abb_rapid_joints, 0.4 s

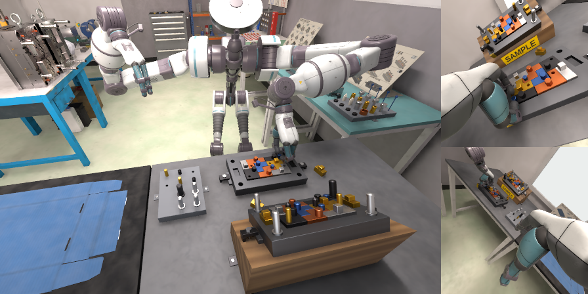R joints 59 74 26 129 103 -100 10, 480 -396 248, 1 0 -100, 83 56 1, 119, tips 21 -14 152, 30 130 154, 6 130 155. L joints 148 50 -111 126 59 -80 97, 699 162 45, 3 0 -100, -96 -28 -3, 10, tips 24 -36 133, 26 -80 135, 8 -54 92. Torso joints 279. Base. Camera 1270 -65 573, -77 -1 -64, 0 100 -1
T_ROB_R: MoveAbsJ [58.7,73.6,25.6,129.2,103.1,-100.1,9.7], vmax, fine, tool0;
T_ROB_R: g_MoveTo 119.0;
T_ROB_R: Set_thumb [21.3,-13.6,151.9];
T_ROB_R: Set_index [29.9,129.6,153.6];
T_ROB_R: Set_middle [5.7,130.3,154.5];
T_ROB_L: MoveAbsJ [147.8,49.7,-111.4,126.2,59.3,-80.0,97.0], vmax, fine, tool0;
T_ROB_L: g_MoveTo 10.0;
T_ROB_L: Set_thumb [24.2,-36.5,132.6];
T_ROB_L: Set_index [26.3,-79.5,135.0];
T_ROB_L: Set_middle [8.1,-54.1,91.7];
Set_torso [279.3];
Set_base [0.0,0.0,0.0];

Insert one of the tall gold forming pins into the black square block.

T_ROB_R: MoveAbsJ [58.8,73.8,25.6,129.1,103.3,-100.1,9.7], vmax, fine, tool0;
T_ROB_R: Set_thumb [21.2,-13.5,151.9];
T_ROB_R: Set_index [30.0,129.5,153.6];
T_ROB_L: MoveAbsJ [150.6,49.8,-110.9,126.1,62.2,-80.5,95.7], vmax, fine, tool0;
T_ROB_L: Set_thumb [24.3,-36.4,132.6];
T_ROB_L: Set_index [26.3,-79.5,134.5];
T_ROB_L: Set_middle [8.1,-54.2,92.3];
Set_torso [278.0];
Set_base [0.0,0.1,0.0];
